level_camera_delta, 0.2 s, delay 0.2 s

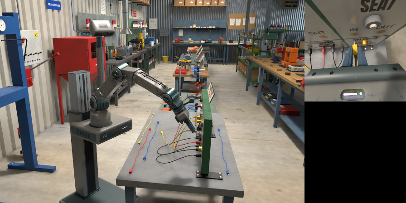R 223 540 1332, 56 82 -9, -16 0 -99, 12. Base. Camera 773, 0 28 96, 100 0 0

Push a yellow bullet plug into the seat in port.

R504501498500500497488 B500500500
